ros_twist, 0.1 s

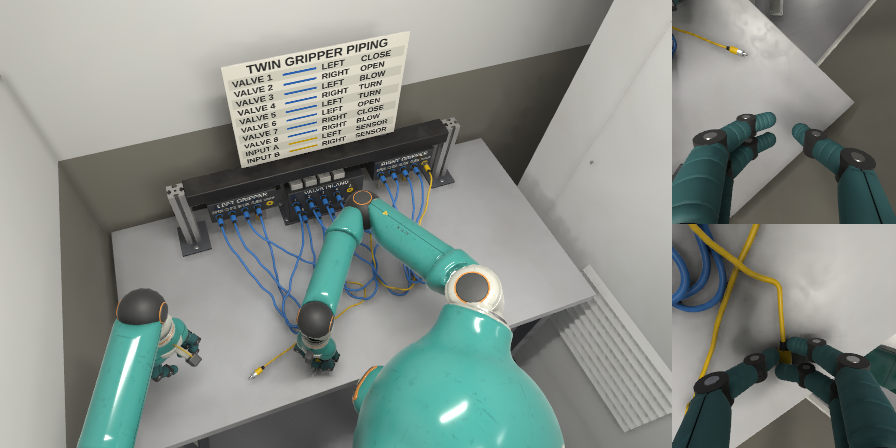R 318 -30 17, 0 0 -100, -98 -20 0, 0, tips 0 -13 144, 12 11 145, -12 -1 135. L 503 176 202, 1 0 -100, 0 100 0, 15, tips 0 17 146, 12 -16 146, -12 -15 147. Base. Camera 86 278 1128, 31 -49 -82, -83 -56 2

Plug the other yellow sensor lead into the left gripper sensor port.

right_twist: {linear: {x: 0.001, y: 0.000, z: 0.027}, angular: {x: 0.00, y: 0.00, z: 0.00}}
right_gripper: {position: 0.007}
right_thumb: {thumb_x: 0.000, thumb_y: -0.019, thumb_z: 0.005}
right_index: {index_x: 0.000, index_y: 0.018, index_z: 0.001}
right_middle: {middle_x: 0.000, middle_y: 0.000, middle_z: 0.000}
left_twist: {linear: {x: 0.000, y: 0.000, z: 0.000}, angular: {x: 0.00, y: 0.00, z: 0.00}}
left_gripper: {position: 0.015}
left_thumb: {thumb_x: 0.000, thumb_y: 0.000, thumb_z: 0.000}
left_index: {index_x: 0.000, index_y: 0.000, index_z: 0.000}
left_middle: {middle_x: 0.000, middle_y: 0.000, middle_z: 0.000}
cmd_vel: {linear: {x: 0.000, y: 0.000}, angular: {z: 0.00}}
